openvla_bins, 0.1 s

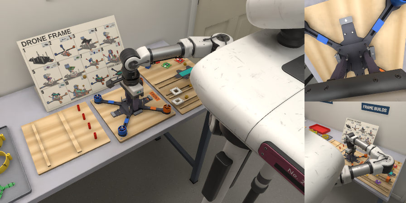R -85 7 1085, -2 71 70, -57 -59 58, 47. Base. Camera 800, 2 -71 -70

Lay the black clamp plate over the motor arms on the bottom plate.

128 128 128 128 128 128 132 128 128 128
